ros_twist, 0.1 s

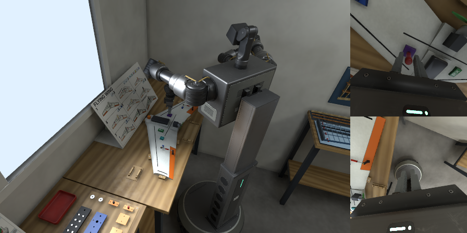R 402 -285 171, 0 0 -100, -37 -93 0, 12. L 516 103 75, 1 0 -100, -77 64 0, 27. Base. Camera -619 877 1116, 63 -46 -62, -56 -83 4

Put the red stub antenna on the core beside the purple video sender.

right_twist: {linear: {x: 0.000, y: 0.000, z: 0.000}, angular: {x: 0.00, y: 0.00, z: 0.00}}
right_gripper: {position: 0.012}
left_twist: {linear: {x: 0.000, y: 0.000, z: 0.000}, angular: {x: 0.01, y: 0.01, z: 0.31}}
left_gripper: {position: 0.027}
cmd_vel: {linear: {x: 0.000, y: 0.000}, angular: {z: 0.00}}
